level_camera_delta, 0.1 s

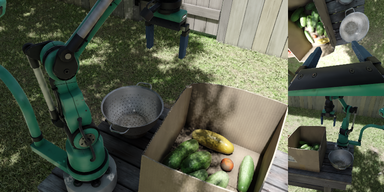R 51 328 574, 0 100 0, -84 0 55, 76. Camera 689, 0 64 77, 100 0 0

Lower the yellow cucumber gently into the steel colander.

hold
